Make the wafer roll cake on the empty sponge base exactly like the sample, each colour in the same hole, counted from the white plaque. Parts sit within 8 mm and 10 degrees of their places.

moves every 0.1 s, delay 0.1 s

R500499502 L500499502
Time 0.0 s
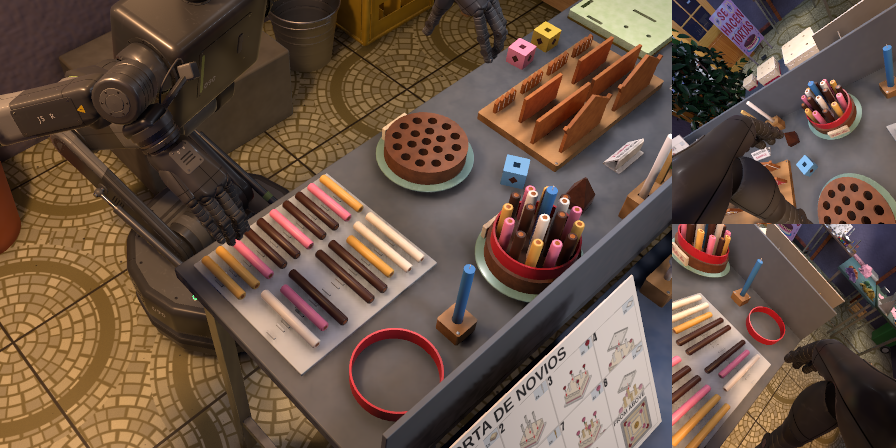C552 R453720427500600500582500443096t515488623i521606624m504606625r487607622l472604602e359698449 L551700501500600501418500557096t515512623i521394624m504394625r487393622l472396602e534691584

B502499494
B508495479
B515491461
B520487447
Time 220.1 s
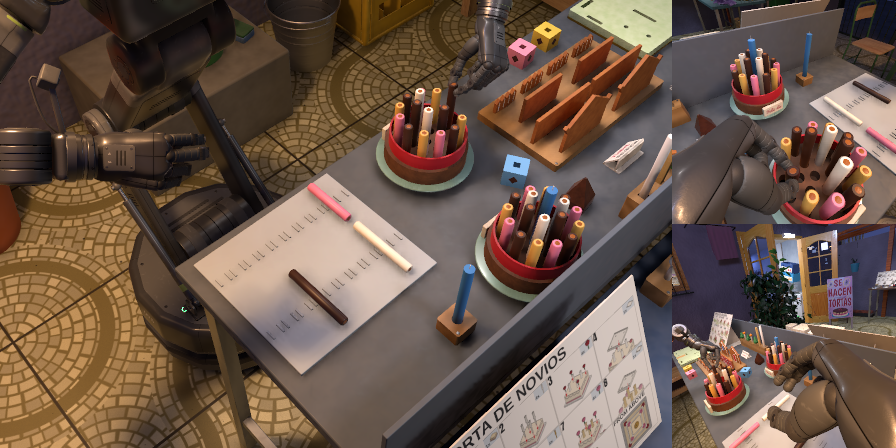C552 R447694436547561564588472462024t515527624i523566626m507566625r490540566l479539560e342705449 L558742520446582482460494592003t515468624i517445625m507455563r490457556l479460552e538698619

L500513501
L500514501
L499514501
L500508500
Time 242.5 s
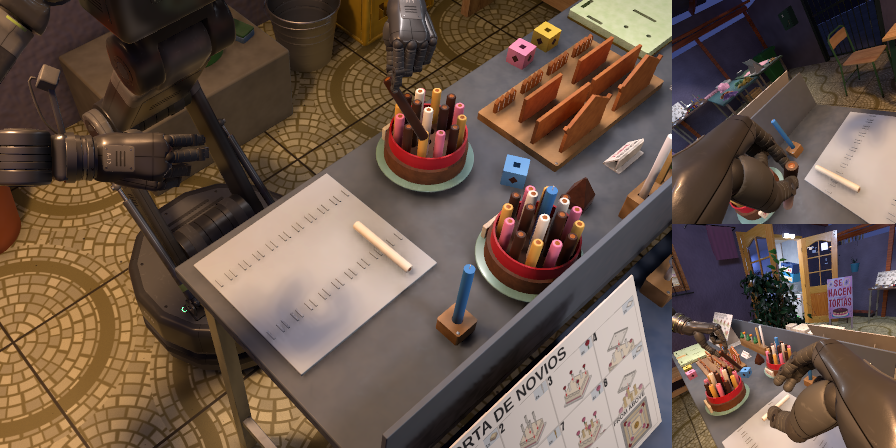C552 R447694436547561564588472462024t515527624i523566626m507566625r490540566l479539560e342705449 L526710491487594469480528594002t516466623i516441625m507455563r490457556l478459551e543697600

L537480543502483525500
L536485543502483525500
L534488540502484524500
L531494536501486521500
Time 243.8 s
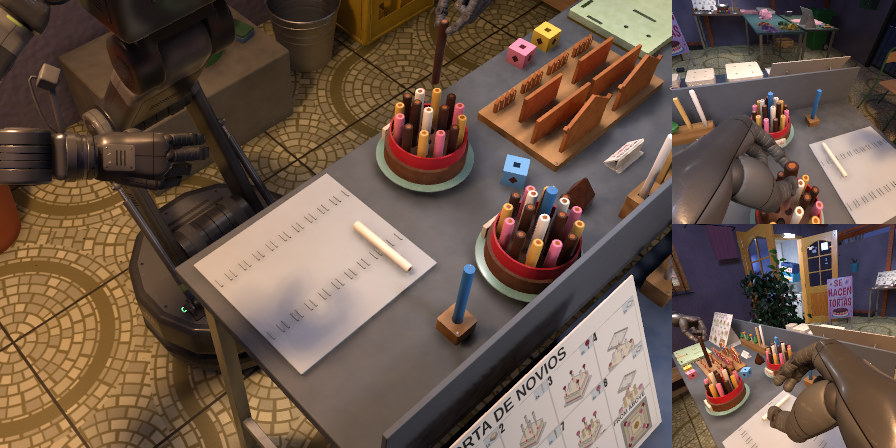C552 R447694436547561564588472462024t515527624i523566626m507566625r490540566l479539560e343705449 L548705517451578461438500578002t516466623i516441625m507455563r490457556l478459551e536684630

hold
L499499500
hold
hold
L500499500
hold
hold
Lt500491498l501501501
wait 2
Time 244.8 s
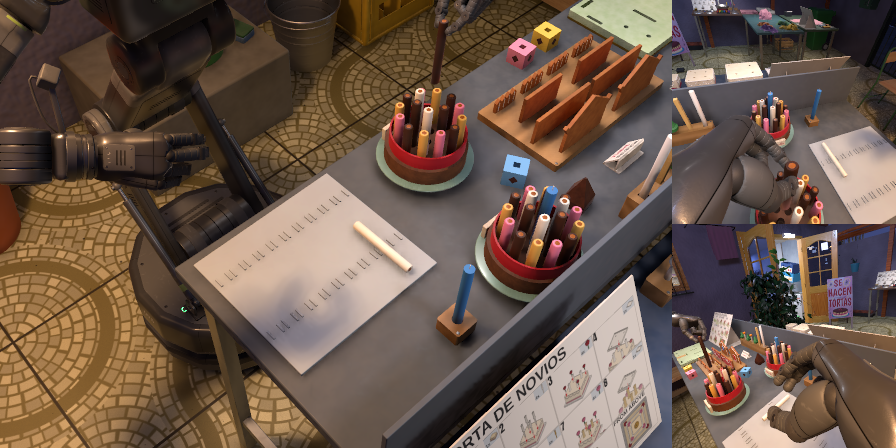C552 R447694436547561564588472462024t515527624i523566626m507566625r490540566l479539560e343705449 L548705517451578461438500578002t516466623i516441625m507455563r490457556l478459551e536684629

Ll501501501
hold
Ll501501501
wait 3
L500507500
L501516501500500501500
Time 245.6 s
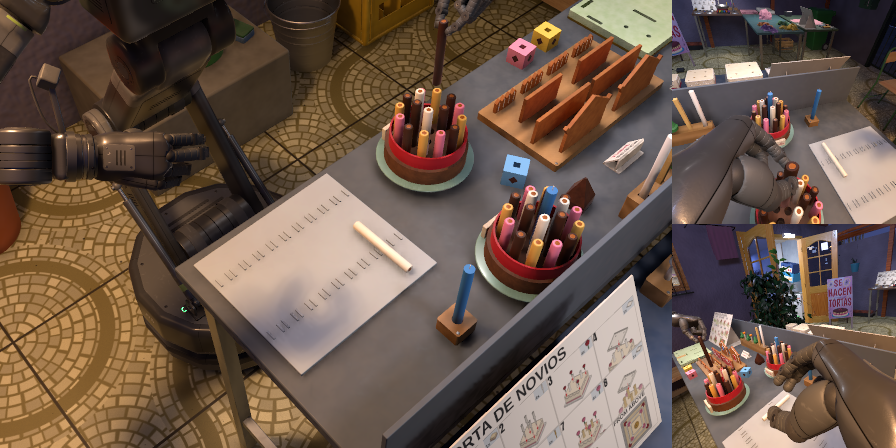C552 R447694436547561564588472462024t515527624i523566626m507566625r490540566l479539560e343705449 L548705517451578461438500578002t515466624i516441625m507455563r490457556l479461553e536684629

L501528501501500501500
L502535501501500501500
L501541501
L500542500e498506502
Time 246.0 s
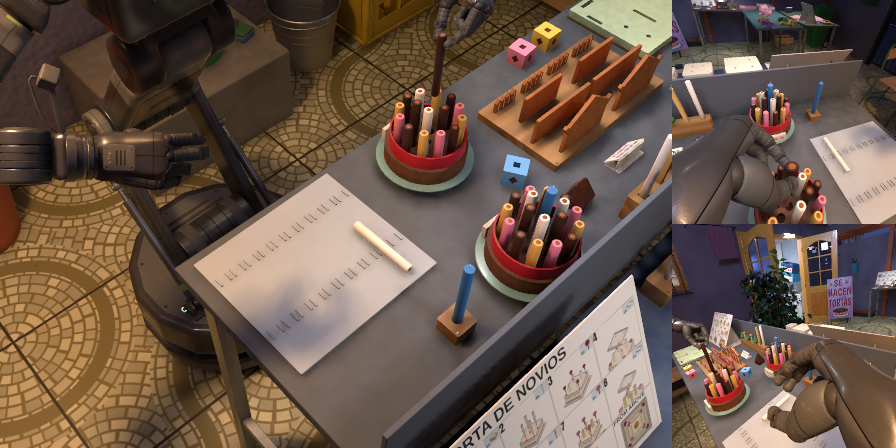C552 R447694436547561564588472462024t515527624i523566626m507566625r490540566l479539560e343705449 L548714517450578462438499578002t515466624i516441625m507455563r490457556l479461553e535686630

L500538500e499505500
L500532500
L500524500
L500519500
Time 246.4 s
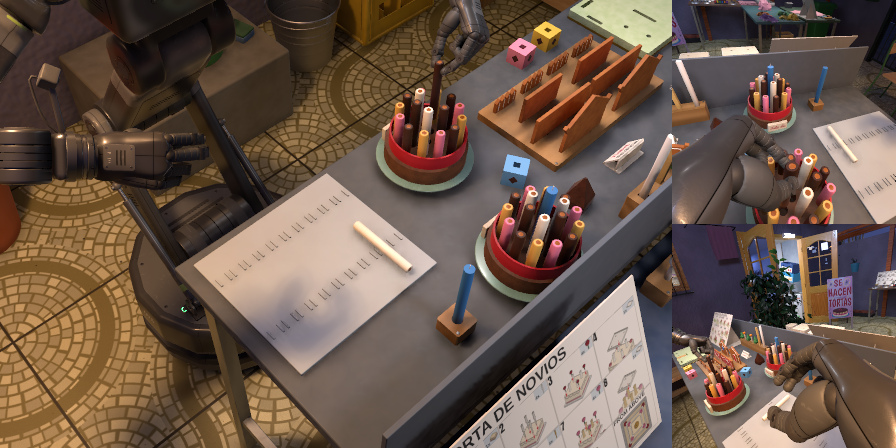C552 R447694436547561564588472462024t515527624i523566626m507566625r490540566l479539560e343705449 L549728517449577462438498579002t515466624i516441625m507455563r490457556l479461553e535688630

L500514501
L500511501
L500510500
L500510500
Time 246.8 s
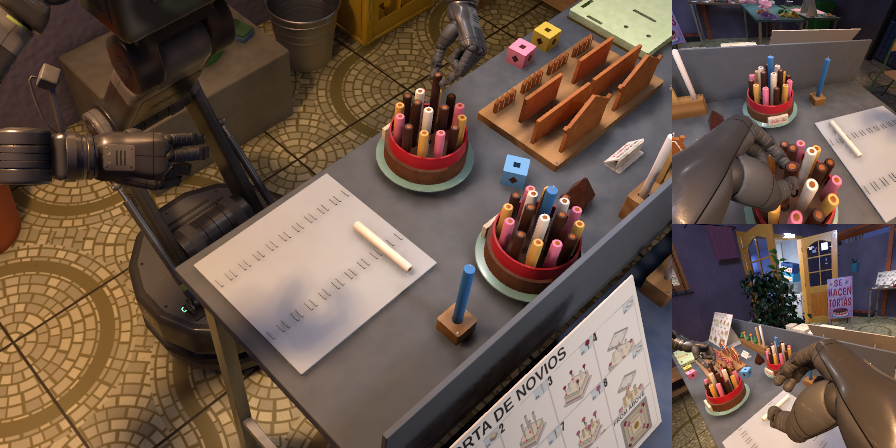C552 R447694436547561564588472462024t515527624i523566626m507566625r490540566l479539560e342705449 L549735518450577462438498578002t515466624i516441625m507455563r490457556l479461553e534690630

L500511500
L500513500
L500514500
L500513500
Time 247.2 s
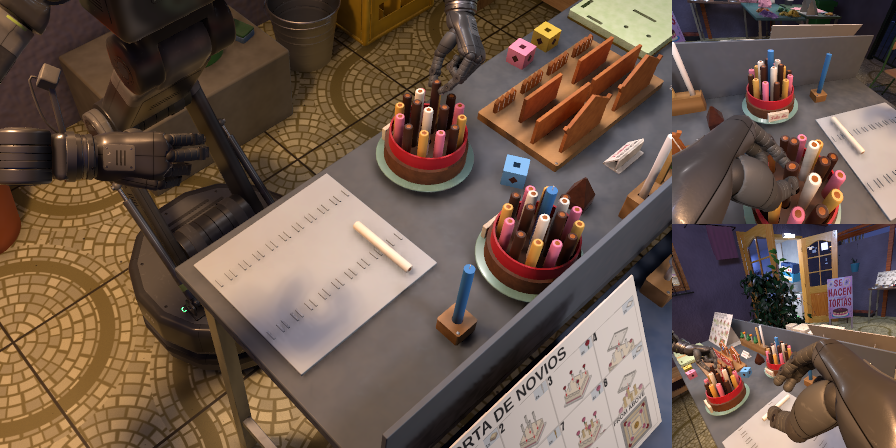C552 R447694436547561564588472462024t515527624i523566626m507566625r490540566l479539560e342705449 L549740518450577462438498578002t515466624i516441625m507455563r490457556l479461553e534692629

L500508500
hold
hold
hold
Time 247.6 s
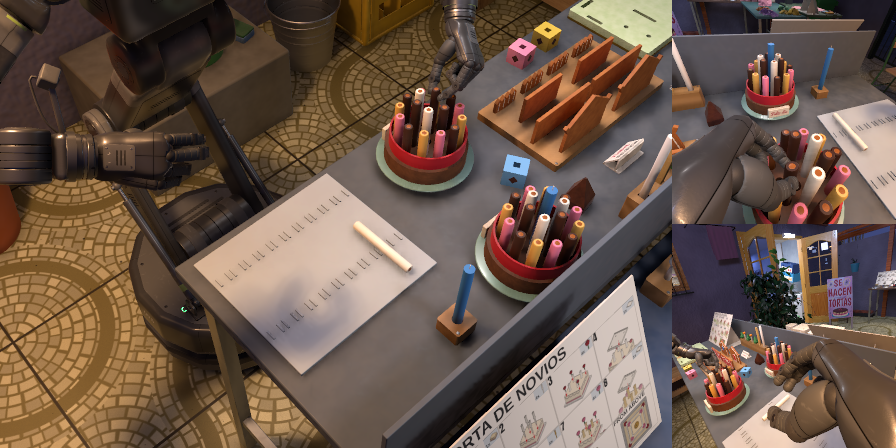C552 R447694436547561564588472462024t515527624i523566626m507566625r490540566l479539560e342705449 L549743517450578462438498578002t515466624i516441625m507455563r490457556l479461553e534693629

Lt500495499i501505499l500500501
L499498500t501500500i500501500l500500501
Lt500501500i500499500l501500500
Lt500502500i500499500l501500500
Lt500502500i500498500
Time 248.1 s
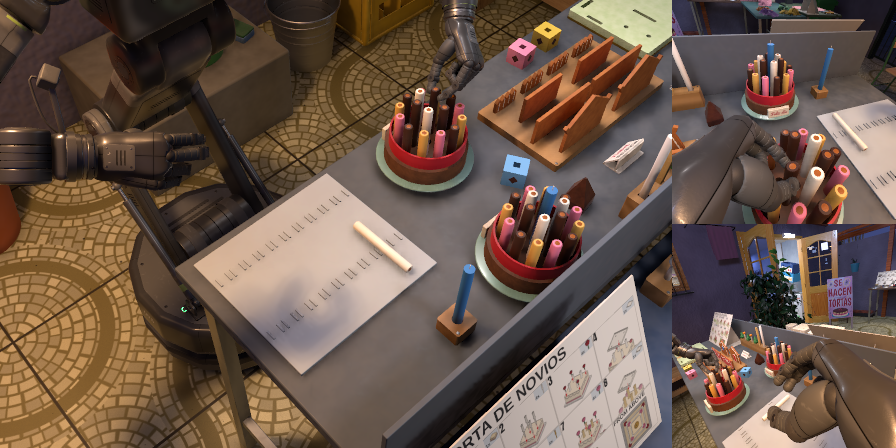C552 R447694436547561564588472462024t515527624i523566626m507566625r490540566l479539560e342705449 L548743517450578462438498578005t515468624i516440625m507455563r490457556l479461553e534693629

L500498500t500502500i500497500
L500491500t500502500
L500482500t500502500m500500502r500501502l500500501
L499475498500501498500t500502500i499499500m500501505l500500503
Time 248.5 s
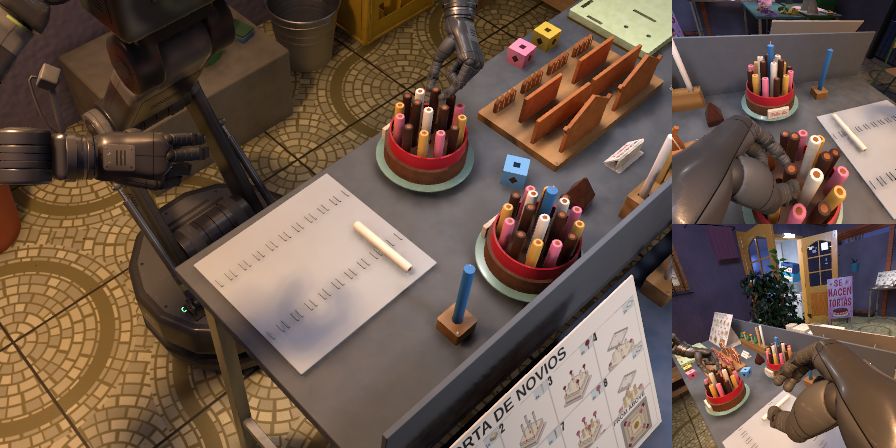C552 R447694436547561564588472462024t515527624i523566626m507566625r490540566l479539560e342705449 L548741517450577462438498578009t515470624i516437625m507455563r490457556l479461553e534693629

L497473496499503496500i499499500m500501504r500502506l500501503
L492477490499506491500m499501507r500501504l501501503
L487482484499510486500i500499500m499500505l500500502
L482487477499513481500r500500502l501500502
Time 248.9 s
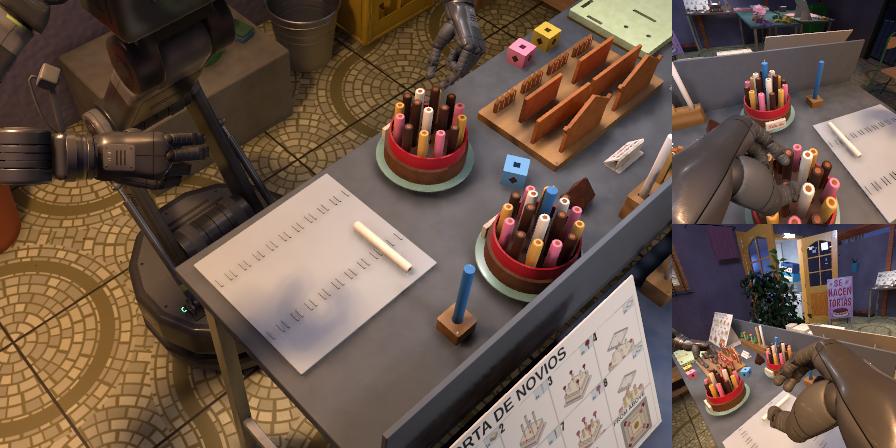C552 R447694436547561564588472462024t515527624i523566626m507566625r490540566l479539560e342705449 L547732515454581464442504581010t515471624i515435625m507457569r490459561l479462556e535690629

L481490474498515478500m500499503r500500502
L479494473498516476500m500500502r500500502l500500502
L479497473498517476500m500500502r500500502
L479501473498517476500m500500502r500500502
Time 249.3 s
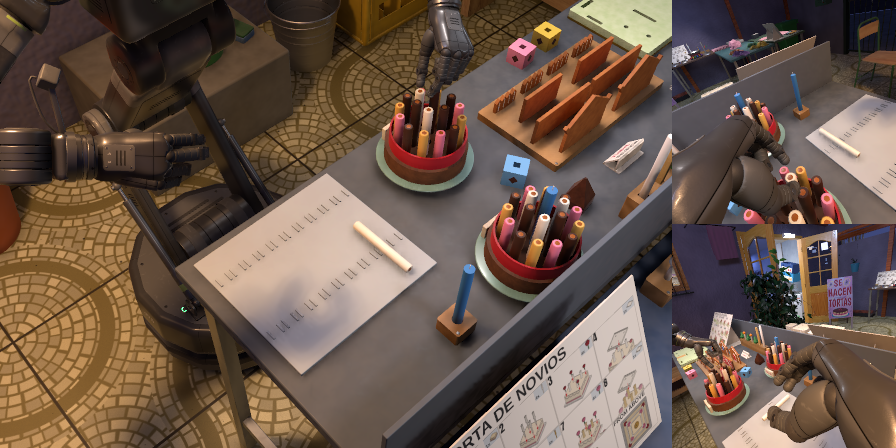C552 R447694436547561564588472462024t515527624i523566626m507566625r490540566l479539560e342705449 L540730506473591469463520591011t515471624i515434625m506457573r490459564l479462558e537694622

L479504473498517476500r500500502e506513474
L479509474498516476500e505512474
L479512474497516476500
L478517474497516476500
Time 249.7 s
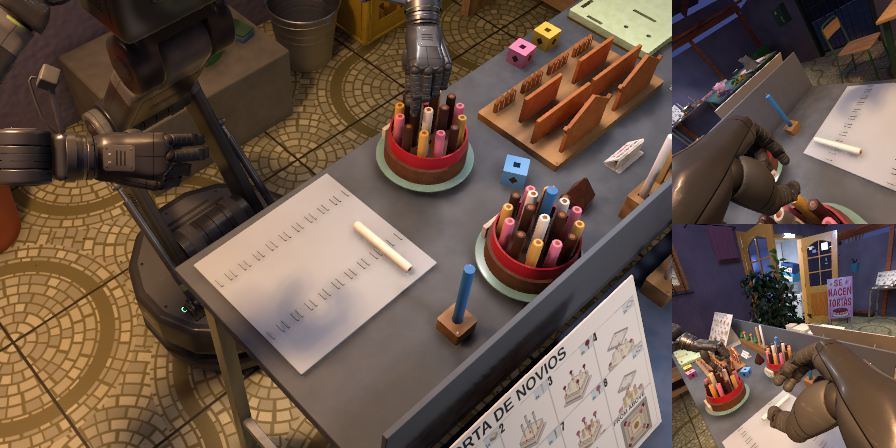C552 R447694436547561564588472462024t515527624i523566626m507566625r490540566l479539560e343705449 L533732495496595470492529595011t515471624i515434625m506457574r490459566l478461559e540700612

L479520474498517476500
L479524475498516476500
L480526476498516476500
L479530476498517476500
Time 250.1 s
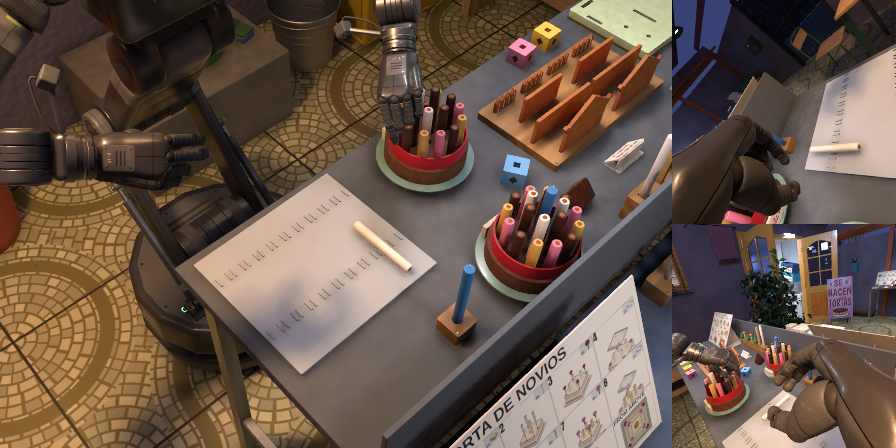C552 R447694436547561564588472462024t515527624i523566626m507566625r490540566l479539560e343705449 L526740485519592466523530593011t515471624i515434625m506457574r490459566l478461559e539706601

L480533476498517476500
L480537476498516476500
L480538476497516476500
L480538477497516477500
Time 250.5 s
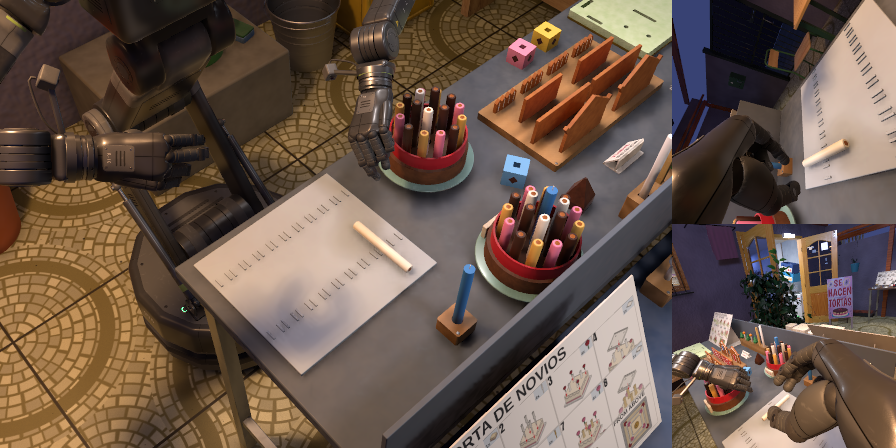C552 R447694436547561564588472462024t515527624i523566626m507566625r490540566l479539560e343705449 L519753475539582457551520584011t515471624i515434625m506457574r490459566l478461559e536714591

L482537479498515478500
L484533482499513481500
L487529484499511484500
L492523489499508490500
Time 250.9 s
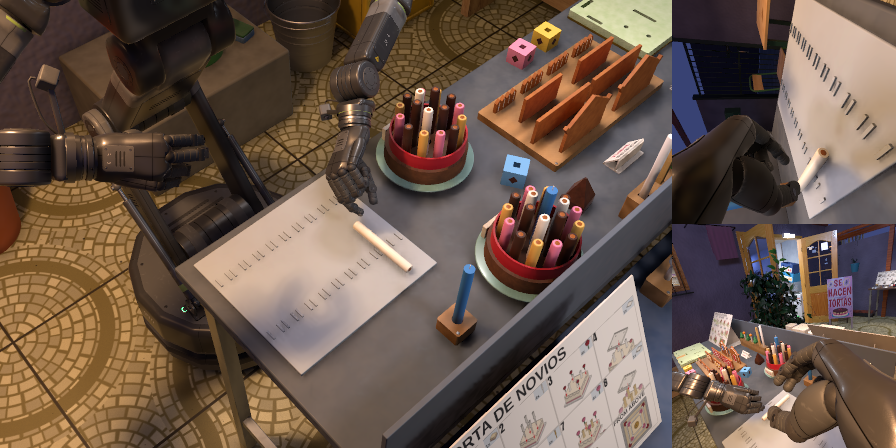C552 R447694436547561564588472462024t515527624i523566626m507566625r490540566l479539560e343705449 L512766466550568447569505572011t515471624i515434625m506457574r490459566l478461559e531722582

L495517494499505494500
L498509499499502497500
L499503500
hold
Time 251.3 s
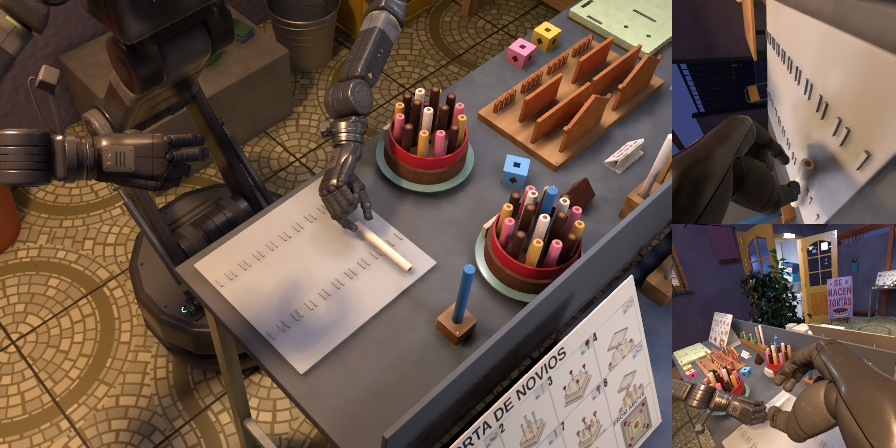C552 R447694436547561564588472462024t515527624i523566626m507566625r490540566l479539560e343705449 L510772464552563443574500567011t515471624i515434625m506457574r490459566l478461559e529725579

hold
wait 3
L501499502
hold
L501499502
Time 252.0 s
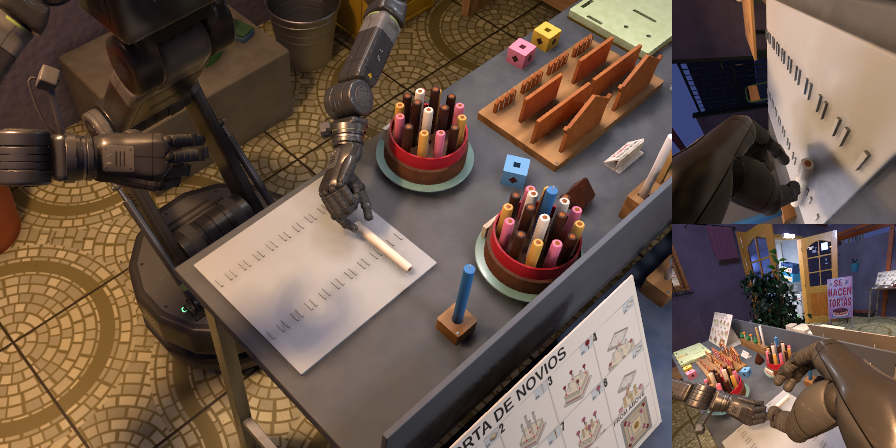C552 R447694436547561564588472462024t515527624i523566626m507566625r490540566l479539560e343706449 L510772464552563443574500567011t515471624i515434625m506457574r490459566l478461559e528725579

hold
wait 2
L500503501
L500508501
L500511501
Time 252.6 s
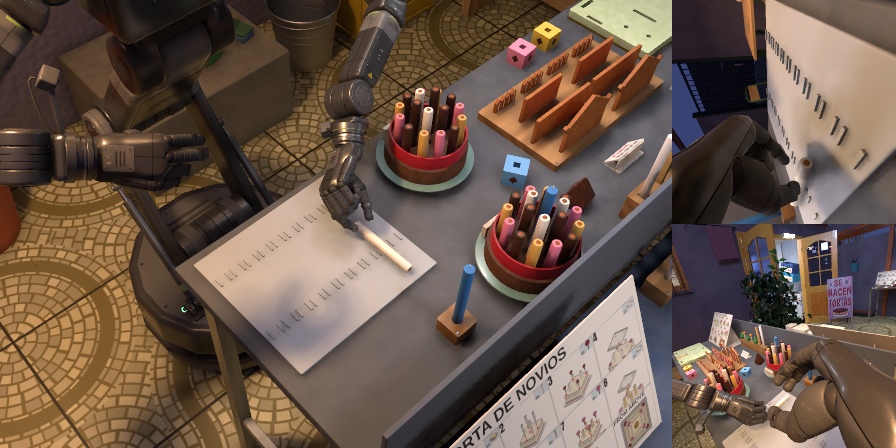C552 R447694436547561564588472462024t515527624i523566626m507566625r490540566l479539560e343706449 L511773464552563443574500567011t515471624i515434625m506457574r490459566l478461559e528725579

L501510502
L500506502
hold
L500500501
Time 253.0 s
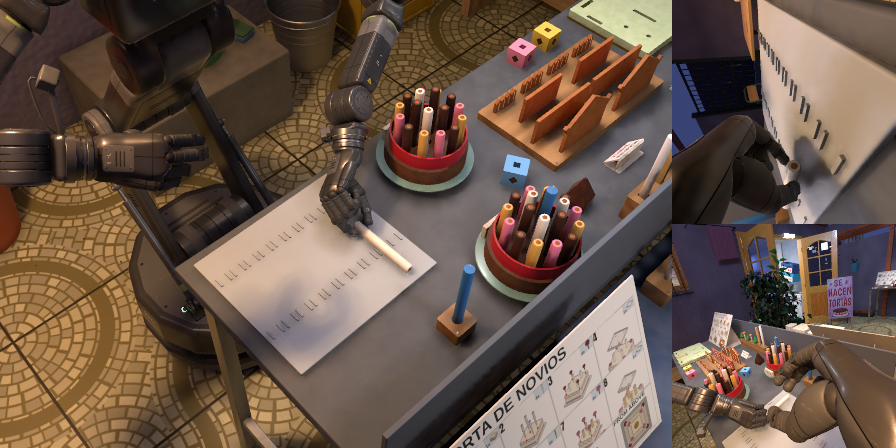C552 R447694436547561564588472462024t515527624i523566626m507566625r490540566l479539560e343706449 L510777464552563442574500567011t515471624i515434625m506457574r490459566l478461559e527727579

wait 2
Lt500495500i500505500
L501500501
Lt500495500i500505500
Li501505500
